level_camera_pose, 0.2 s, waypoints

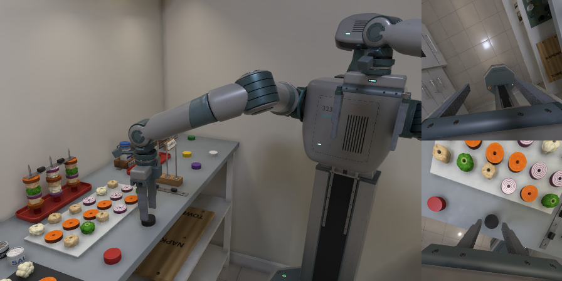R -187 516 808, 0 100 0, 18 0 98, 58. L 397 234 716, 0 100 0, -80 0 60, 128. Base. Camera 563, 1 32 95, 100 -2 0
R453629452500600500518500598058 L599558429500600500420500560128 B500500500

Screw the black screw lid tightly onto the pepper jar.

R453633452
